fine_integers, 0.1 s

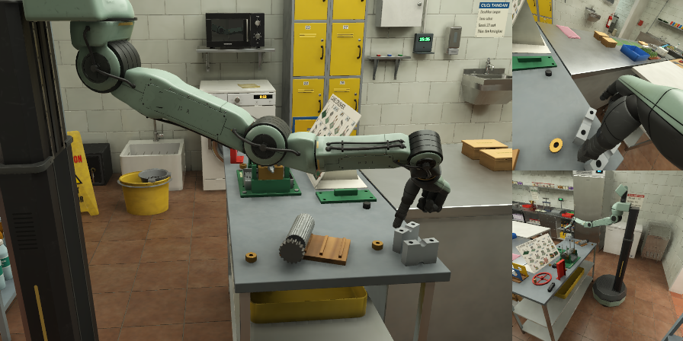R 822 -88 952, -14 20 -97, 82 57 0, 81, tips 19 -12 148, 19 124 149, 8 52 90, -13 48 80. Base. Camera 298 -1122 1460, 10 94 -33, 99 -11 0
82207,-8761,95239,-13553,-25852,-1724,8064,1929,-1177,14752,1948,12356,14851,801,5237,8965,-1327,4795,7971,0,0,0

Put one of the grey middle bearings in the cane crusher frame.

82089,-8377,94223,-13552,-25852,-1723,7142,1929,-378,14852,1948,11456,14951,789,5240,8987,-1325,4796,7961,0,0,-4
